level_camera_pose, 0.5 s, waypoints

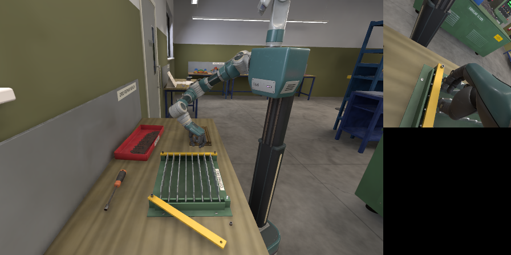R 39 454 861, -1 100 -1, 98 1 -18, 21, tips 15 29 124, 24 64 125, 6 65 125, -10 40 66, -21 39 60. Base. Camera 553, 1 38 93, 100 -2 0
R510613465499600499598501482021t500500500i500500500m500500500r500500500l500500500 B500500500

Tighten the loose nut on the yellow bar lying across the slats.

R521613465499600500574501567021m500501500r500500499 B500499500
